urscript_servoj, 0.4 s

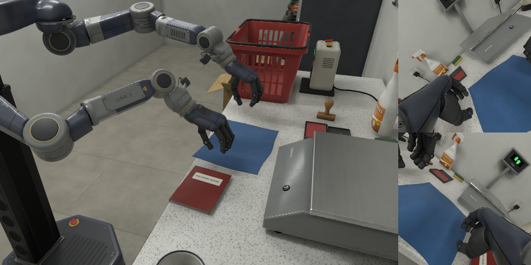R joints -5 71 -61 53 20 -66 52, 693 63 50, 21 1 -98, 98 7 21, 28, tips 15 25 124, 21 68 125, 4 68 125, -12 69 122, -28 71 109. L joints 38 97 -101 54 96 -39 10, 728 275 95, 15 -3 -99, -98 15 -15, 27, tips 15 -26 124, 21 -68 125, 4 -69 125, -12 -69 122, -28 -71 109. Torso joints 562. Camera 887 -664 550, -28 81 -52, 95 32 -1
servoj([-0.0943, 1.2462, -1.0710, 0.9185, 0.3569, -1.1532, 0.9011]) # right
rq_move(180) # right
set_thumb([0.015, 0.025, 0.124]) # right
set_index([0.021, 0.068, 0.125]) # right
set_middle([0.004, 0.068, 0.125]) # right
set_ring([-0.012, 0.069, 0.122]) # right
set_little([-0.028, 0.071, 0.109]) # right
servoj([0.6652, 1.6934, -1.7689, 0.9477, 1.6762, -0.6871, 0.1667]) # left
rq_move(182) # left
set_thumb([0.015, -0.026, 0.124]) # left
set_index([0.021, -0.068, 0.125]) # left
set_middle([0.004, -0.069, 0.125]) # left
set_ring([-0.012, -0.069, 0.122]) # left
set_little([-0.028, -0.071, 0.109]) # left
set_torso([0.562])

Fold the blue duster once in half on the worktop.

servoj([-0.2390, 1.3843, -0.9641, 0.4759, 0.5780, -1.1065, 0.6319]) # right
rq_move(179) # right
servoj([0.4737, 1.6128, -1.8237, 0.6649, 1.7164, -0.7976, 0.1212]) # left
set_ring([-0.012, -0.070, 0.122]) # left
